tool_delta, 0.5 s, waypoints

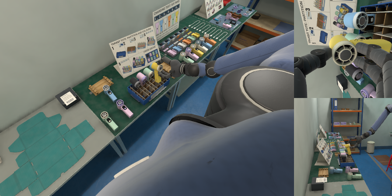R 91 688 710, -64 50 58, 28 86 -42, 42, tips 0 -32 176, 15 33 178, -15 32 178. Base. Camera 1720, 0 83 55, 100 0 0

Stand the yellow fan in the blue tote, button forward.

R568522507516498500485t500523492i500481495m500482495 B500500499
